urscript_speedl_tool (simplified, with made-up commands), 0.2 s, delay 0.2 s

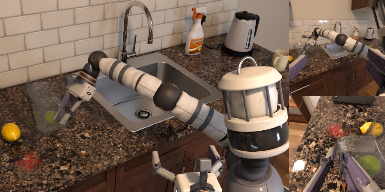R -213 727 955, -46 74 -49, -72 2 69, 9. L 137 543 614, -14 7 99, 99 1 14, 120. Camera 1746, 5 54 84, 100 -9 0

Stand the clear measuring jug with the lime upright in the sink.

right: speedl(in_tool([0.000, 0.000, 0.000, 0.00, 0.00, 0.00]), a=5)
right: rq_move(255)
left: speedl(in_tool([0.000, 0.000, 0.000, 0.00, 0.00, 0.00]), a=5)
left: rq_move(0)
